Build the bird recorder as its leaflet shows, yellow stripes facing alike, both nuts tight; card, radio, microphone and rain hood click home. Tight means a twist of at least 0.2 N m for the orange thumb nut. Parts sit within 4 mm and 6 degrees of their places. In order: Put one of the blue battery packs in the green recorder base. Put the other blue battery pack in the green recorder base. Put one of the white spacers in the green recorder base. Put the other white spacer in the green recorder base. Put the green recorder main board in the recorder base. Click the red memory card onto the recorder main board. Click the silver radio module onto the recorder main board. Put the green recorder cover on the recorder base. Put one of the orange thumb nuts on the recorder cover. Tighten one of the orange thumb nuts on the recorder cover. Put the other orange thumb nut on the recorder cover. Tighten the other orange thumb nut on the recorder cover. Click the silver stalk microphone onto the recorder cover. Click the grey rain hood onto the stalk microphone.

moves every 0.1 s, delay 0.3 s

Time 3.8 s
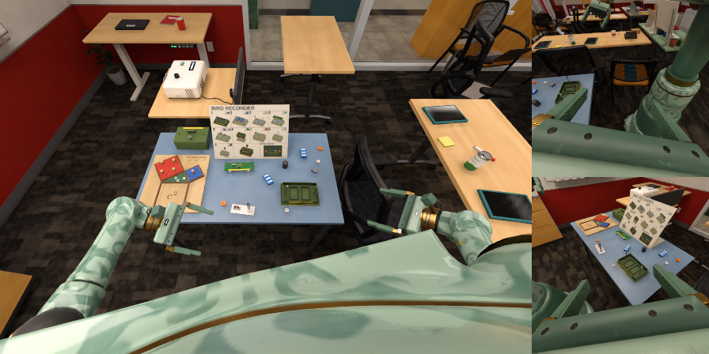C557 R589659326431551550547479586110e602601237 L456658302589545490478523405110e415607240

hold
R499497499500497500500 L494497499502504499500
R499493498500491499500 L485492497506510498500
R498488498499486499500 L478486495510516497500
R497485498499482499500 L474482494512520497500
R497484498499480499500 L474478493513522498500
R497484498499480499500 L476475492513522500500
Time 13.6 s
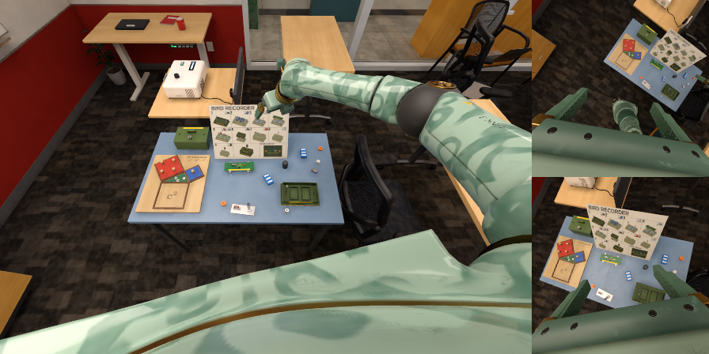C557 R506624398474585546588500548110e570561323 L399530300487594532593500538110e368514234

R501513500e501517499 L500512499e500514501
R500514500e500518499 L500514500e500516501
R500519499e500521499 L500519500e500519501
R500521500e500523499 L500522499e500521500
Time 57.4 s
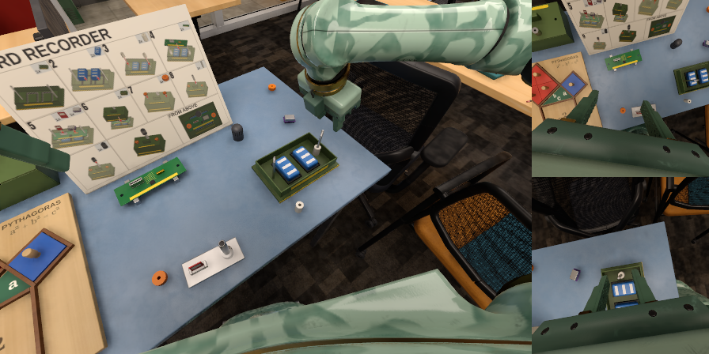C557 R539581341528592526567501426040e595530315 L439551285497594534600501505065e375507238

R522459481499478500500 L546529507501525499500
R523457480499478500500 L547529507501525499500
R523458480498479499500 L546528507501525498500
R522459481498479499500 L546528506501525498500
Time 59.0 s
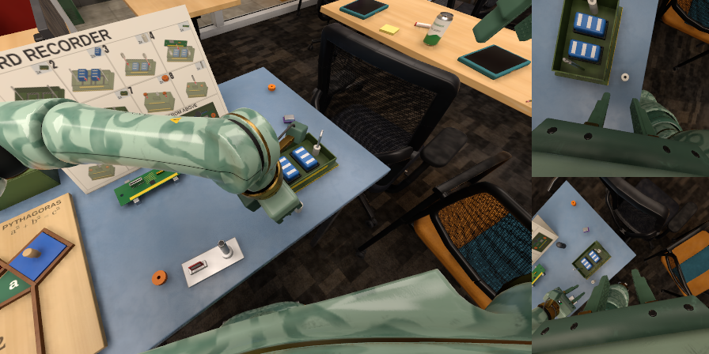C557 R567529317497594535600500509040e628513277 L512599299528594519556500417037e424546290

hold
hold
hold
L505507504
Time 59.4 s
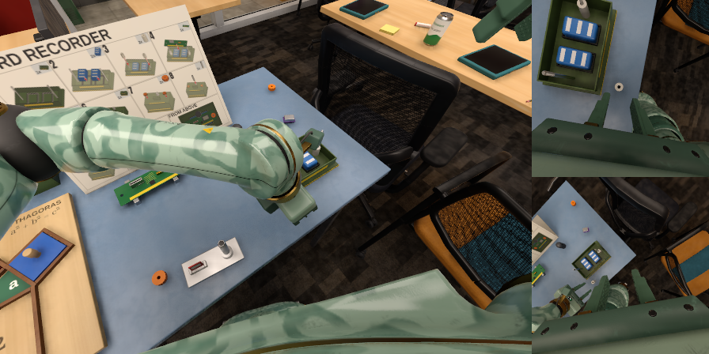C557 R567529317497594535600500509040e628513277 L515601299528594520556501417037e428548291

L509513509
L510515509
L508515506
L504514503
L502512501
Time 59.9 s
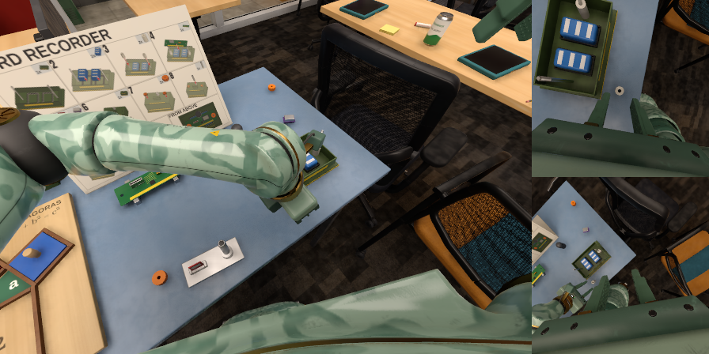C557 R567529317497594535600500509040e628513277 L518605302528594520556501417037e431551291

L501511500
L500510500
L500506500
hold
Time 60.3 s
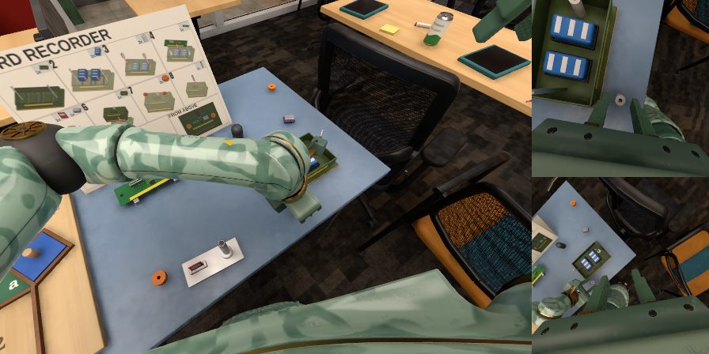C557 R567529317497594535600500509040e628513277 L520611304528594520556501417037e432556290

L500500499
hold
L500500499500500500471
hold
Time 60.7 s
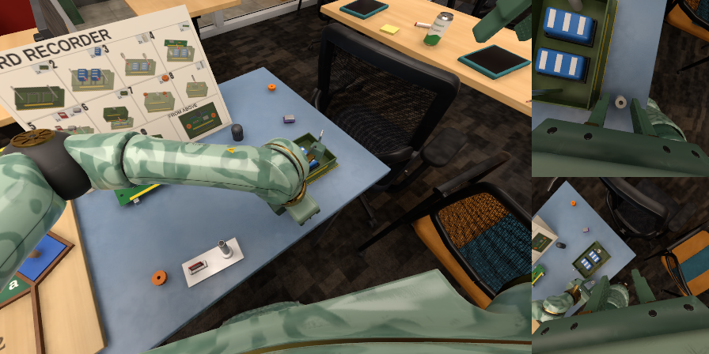C557 R567529317497594535600500509040e628513277 L520613304528594520556501417037e432557290

hold
hold
L500497500
L499487500
L499475500
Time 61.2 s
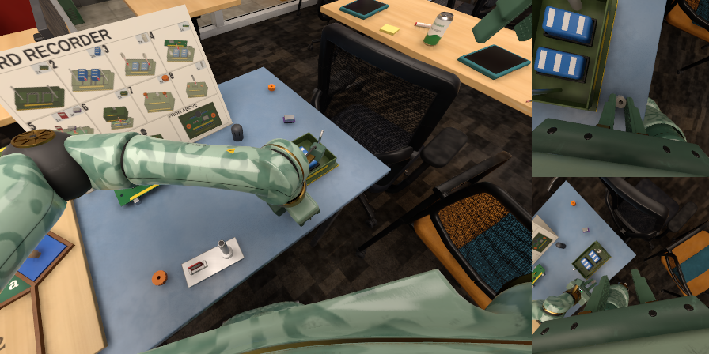C557 R567529317497594535600500509040e628513277 L520613304528594520556501417017e432557290

L499465500
L498458501
L495455506500499500500
L491457510
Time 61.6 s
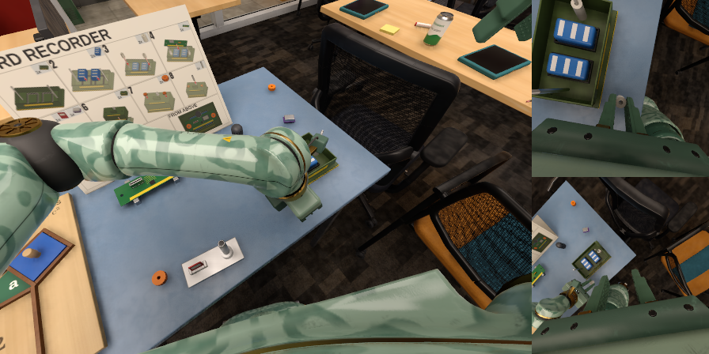C557 R567529317497594535600500509040e628513277 L519603304529594520556501417017e432550291

L486470516
L481483521
L480495522
L482502520500499500500
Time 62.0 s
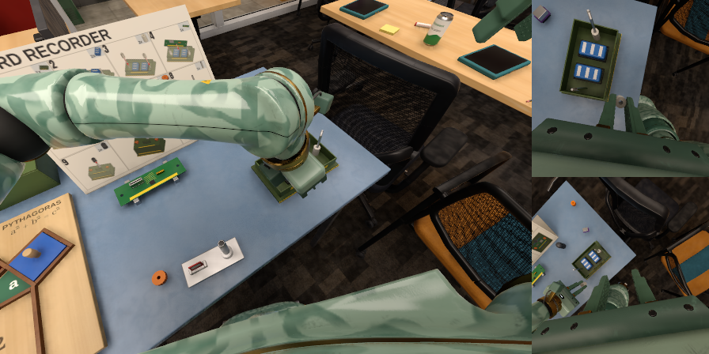C557 R567529317497594535600500509040e628513277 L515586308528594521557501418017e428538292

L489503512
hold
hold
hold
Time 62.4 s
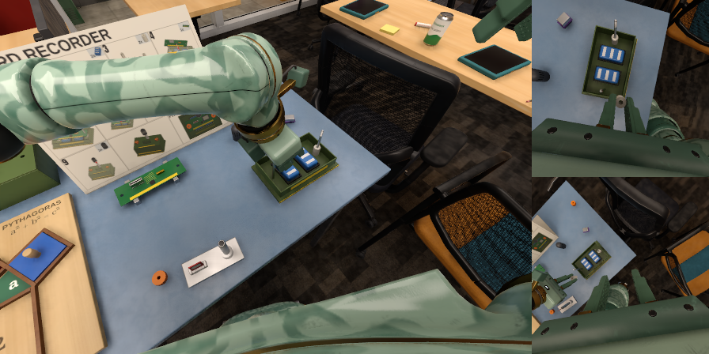C557 R567529317497594535600500509040e628513277 L508586316528594520557500418017e422539290

L497501507
L494502515
L493502517
L494502516
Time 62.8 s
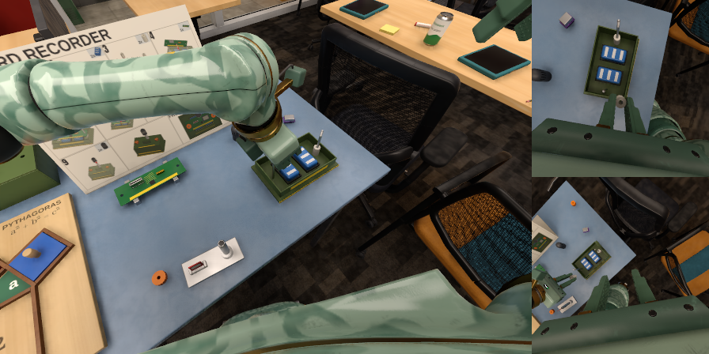C557 R567529317497594535600500509040e628513277 L507586318528594520557500418017e422539290

L496504510
L498505504
hold
hold
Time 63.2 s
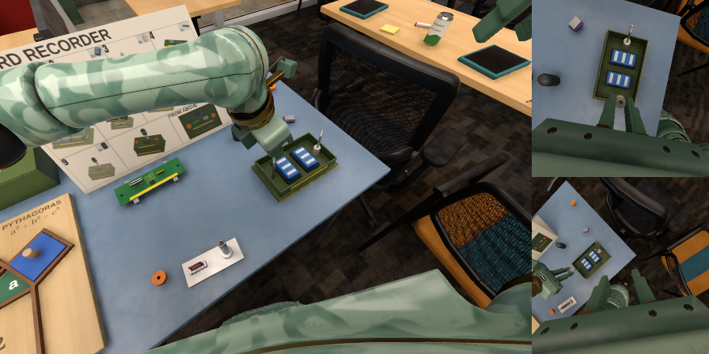C557 R567529317497594535600500509040e628513277 L505587324528594520557500418017e421541290

L500500499
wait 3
L500501500
L500502500
L500503499
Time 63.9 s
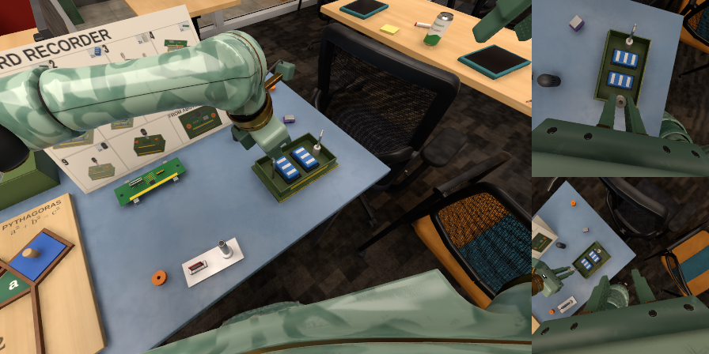C557 R567529317497594535600500509040e628513277 L505588324528594520557500418017e421542290

L500503499
L500503499
L500504500
L500504500
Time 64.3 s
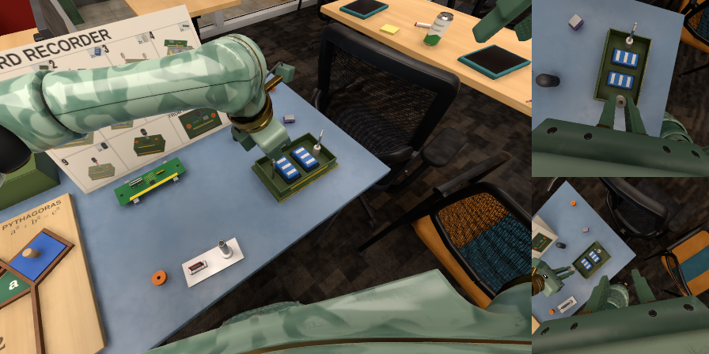C557 R567529317497594535600500509040e628513277 L505590324528594520558500418017e421543290

L500502499
hold
hold
L500510500
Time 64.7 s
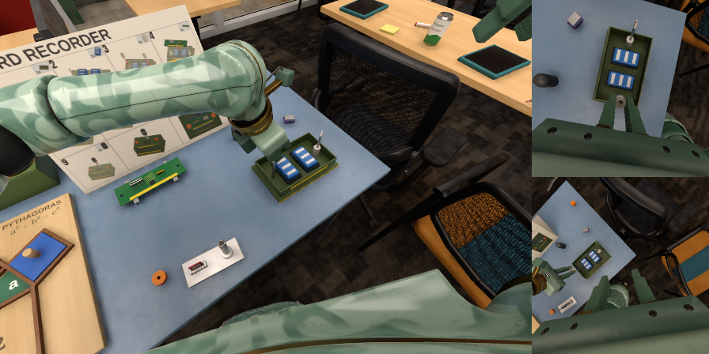C557 R567529317497594535600500509040e628513277 L505591324528594520558500418017e421544290

L500521500
L500526499
L500526499
L500524500
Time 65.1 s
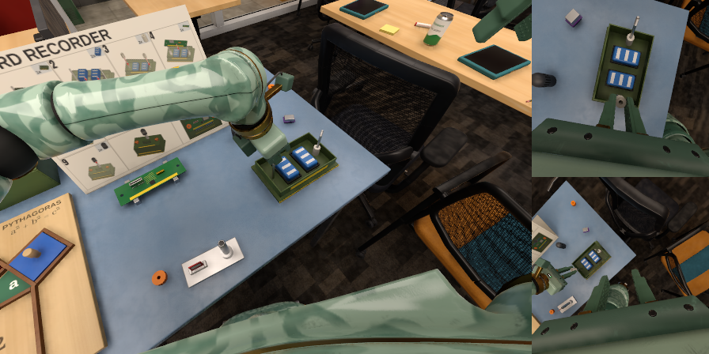C557 R567529317497594535600500509040e628513277 L505596324528594520558500418017e421547289

L500520500
L500514500
L500510499
L500507499
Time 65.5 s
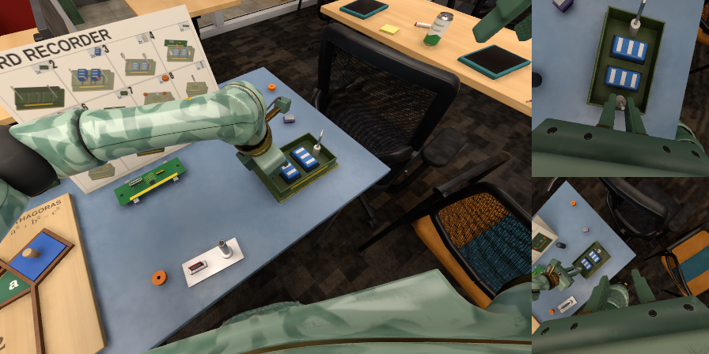C557 R567529317497594535600500509040e628513277 L505608324528594520557500418017e422554288

L500507499500500501500
hold
L500501500
hold
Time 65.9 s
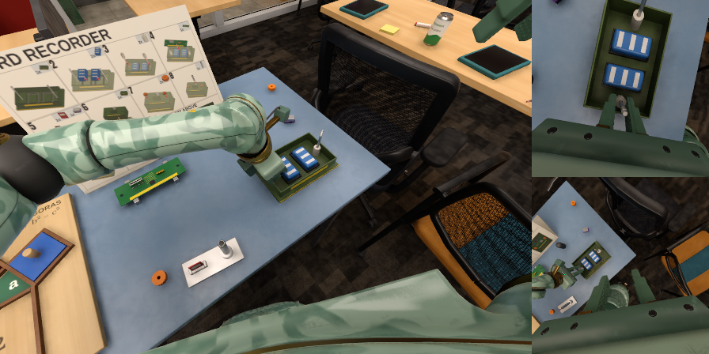C557 R567529317497594535600500509040e628513277 L505611324527594520557501418017e422557288

hold
L500500500500500500510
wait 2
L500499499
L500494499500500500514
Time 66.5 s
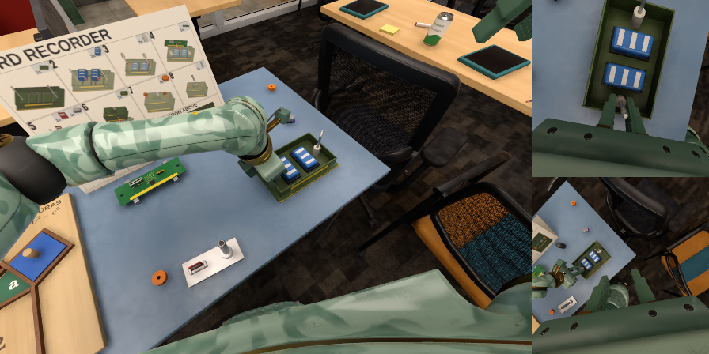C557 R567529317497594535600500509040e628513277 L505611324527594520558501418027e422557288

L500487500
L500477500
L500467499
L500460499
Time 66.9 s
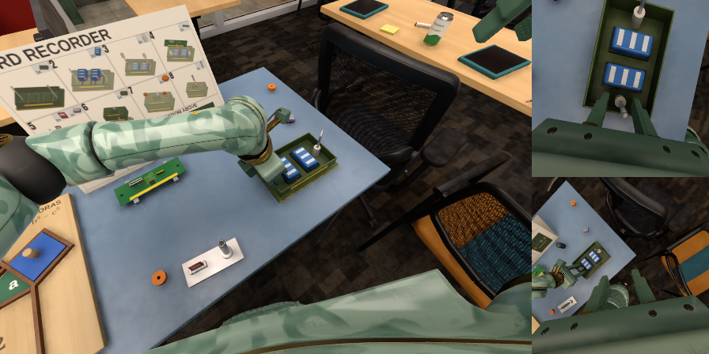C557 R567529317497594535600500509040e628513277 L505609324527594520558501418041e422555288

L500457499
L494460499
L484466499499500501500
L471475498499500502500
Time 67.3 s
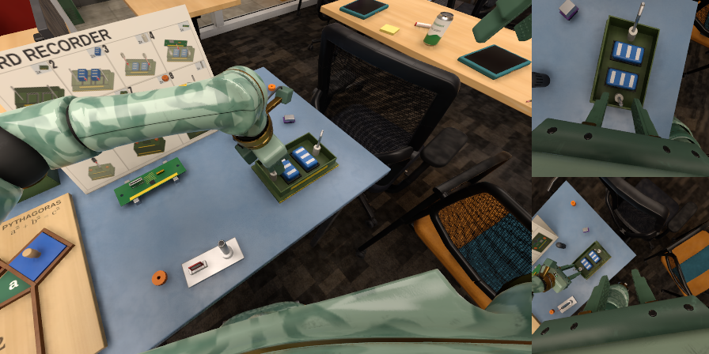C557 R567529317497594535600500509040e628513277 L505595324528594520558501418041e422545290

L459482498499499502500
L451488497498499502500
L449493497498499502500
L448496497498499503532
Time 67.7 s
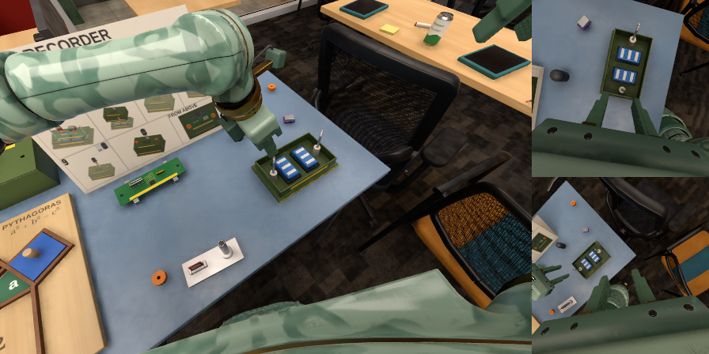C557 R567529317497594535600500509040e628513277 L496581323526594520558501418041e412536287

L448498497
L447500497498500502500
L447503497498499503500
L447505497498499503500
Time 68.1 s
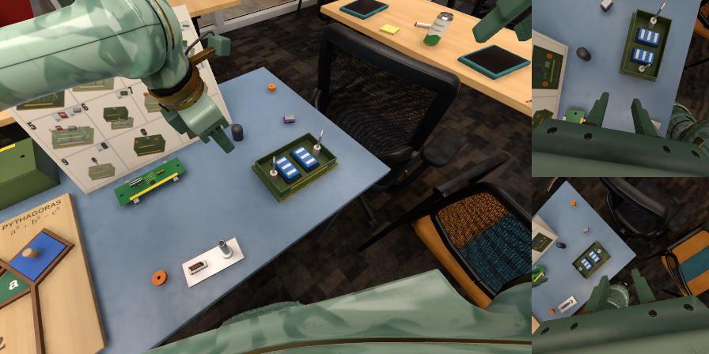C557 R567529317497594535600500509040e628513277 L474578322523596518559501419061e396535277

L447508497498499503500
L449513497498499502500
L452519497498499502500
L458527497498499503500
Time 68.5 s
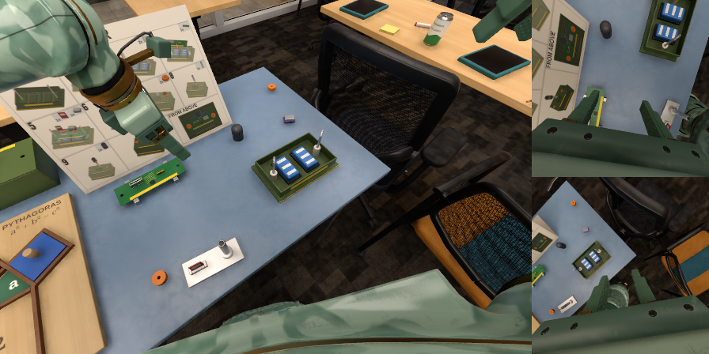C557 R567529317497594535600500509040e628513277 L451579320520597516560501420073e383537265

L466536497498499503500
L475538498
L486534499499499502500
L494523499
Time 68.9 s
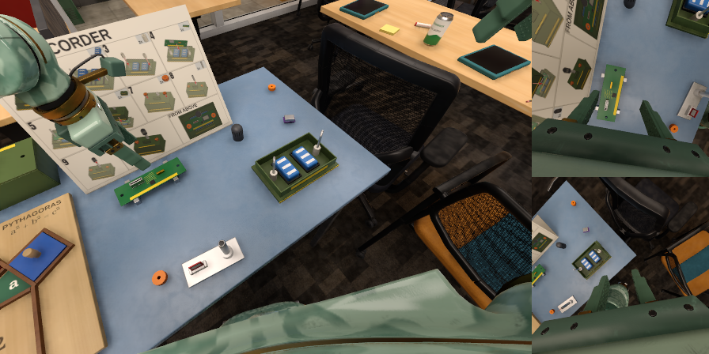C557 R567529317497594535600500509040e628513277 L430592319516598513561501421073e376544255

L499510499
hold
hold
hold
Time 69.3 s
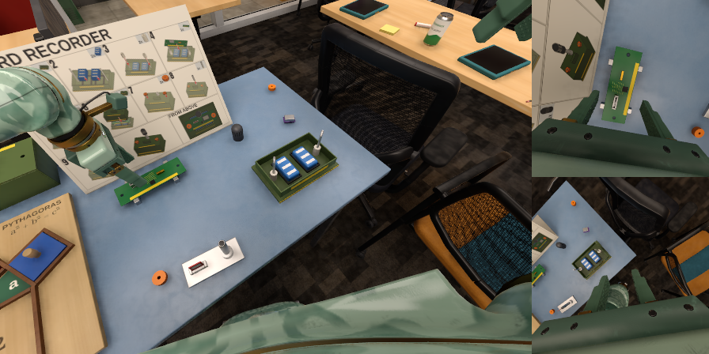C557 R567529317497594535600500509040e628513277 L426602318515598512562501421073e376549253

L505509503e503502505
L509519505e506507508
L507520504
L504516502
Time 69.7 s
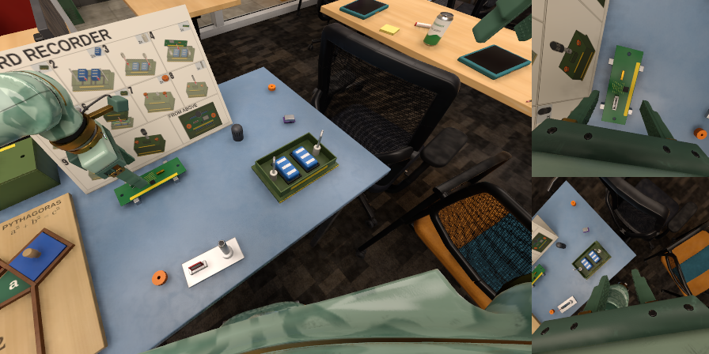C557 R567529317497594535600500509040e628513277 L426603319515598512562501421073e377549253

L502514501
L501513500
L500508500
hold
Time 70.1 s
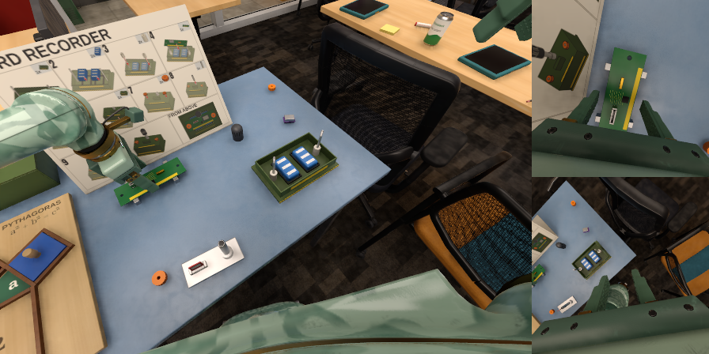C557 R567529317497594535600500509040e628513277 L428611320515598512562501421073e379553255

hold
L500499499
L500499499500500500471
hold
hold
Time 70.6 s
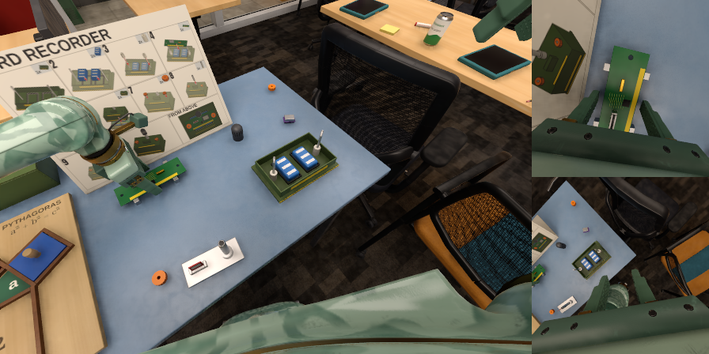C557 R567529317497594535600500509040e628512277 L428614320514598512562501421070e379554255

hold
L500498500
L500491500
L500483500
L501479499
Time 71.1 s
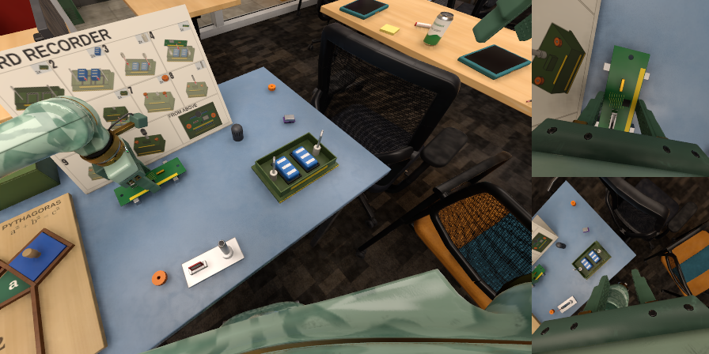C557 R567529317497594535600500509040e628513277 L428613320515598512562501421055e379554255

L502476499
L505467501
L511458503
L523457505
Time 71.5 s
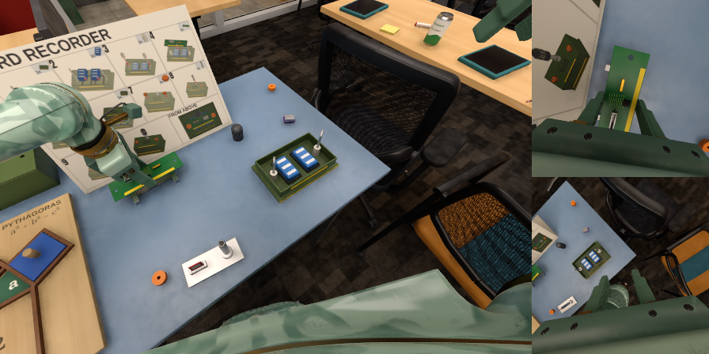C557 R567529317497594535600500509040e628513277 L429603320515598513562501421055e378550255

L533460507500501500500
L541468510
L546477511500501500500
L551483512500501500500e533484533
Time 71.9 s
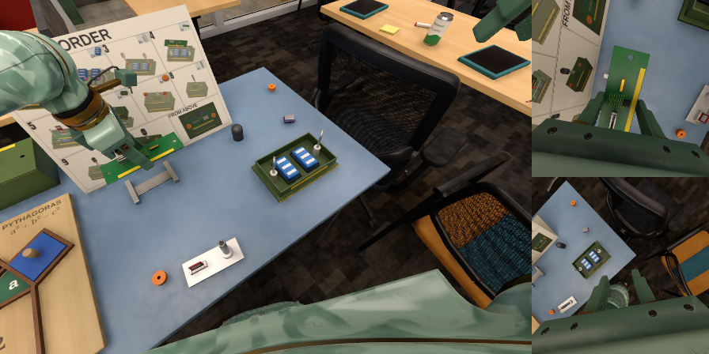C557 R567529317497594535600500509040e628512277 L438587323515598513561501421055e382541263

L552489512500501500500e536487531
L552494512e538492528
L552496512501501499500
L553499513
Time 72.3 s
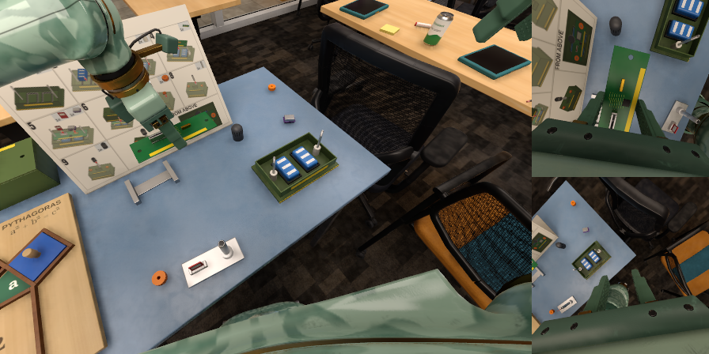C557 R567529317497594535600500509040e628512277 L459579328514598511560501420055e396534277

L554501513501501500500
L553503512
L552505512501501499500
L551509512
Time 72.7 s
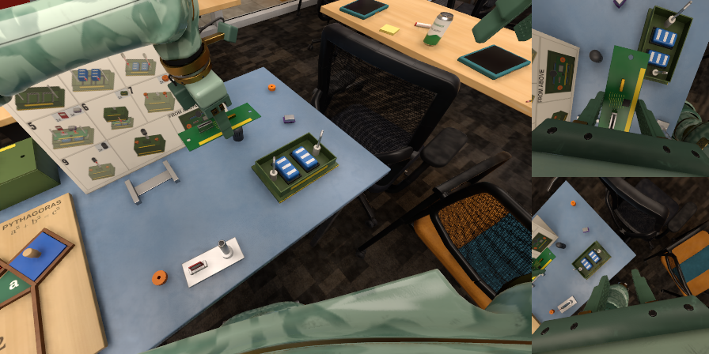C557 R567529317497594535600500509040e628512277 L483579334514598511559501419055e415533288

L549514512501501499500
L536519509
L522520505
L510513503
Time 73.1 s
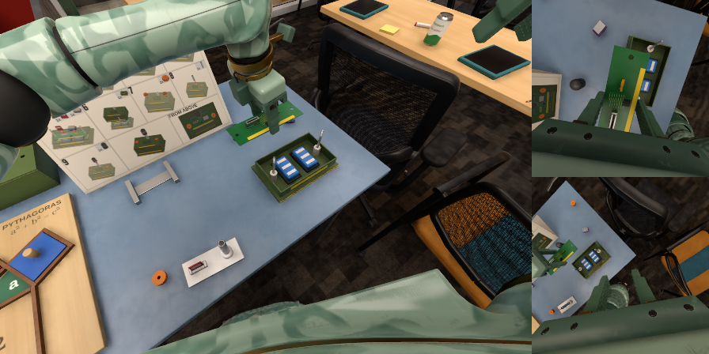C557 R567529317497594535600500509040e628513277 L505583340515598511558500418055e438535293

hold
hold
hold
hold
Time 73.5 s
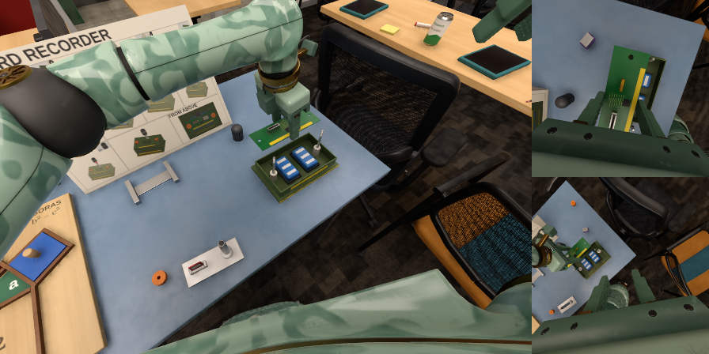C557 R567529317497594535600500509040e628513277 L511589341515598512558501418055e444539293

L507501492e502497500
L515503485e506497500
L518503483
L517504484
L511506490500501499500
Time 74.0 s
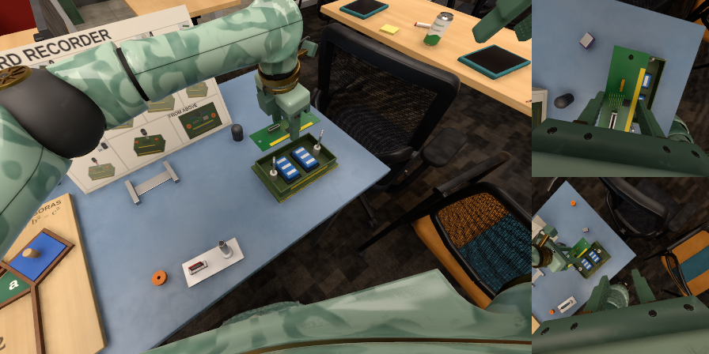C557 R567529317497594535600500509040e628513277 L514589339515598512558501418055e445538293

L505507495
hold
hold
hold
